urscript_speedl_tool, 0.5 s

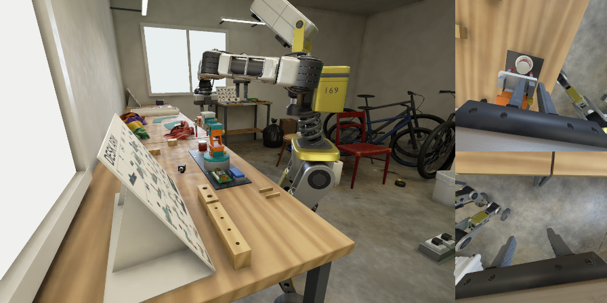R 85 86 1338, 0 100 0, -59 0 81, 64. L -108 180 1051, 0 100 0, 92 0 38, 25. Base. Camera 352, 0 32 95, 100 1 0

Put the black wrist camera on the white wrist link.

speedl(in_tool([0.000, 0.000, 0.000, 0.00, 0.00, 0.00]), a=5) # right
rq_move(108) # right
speedl(in_tool([0.000, -0.006, -0.039, 0.00, 0.00, -0.10]), a=5) # left
rq_move(202) # left
set_base([0.000, 0.000, 0.000])
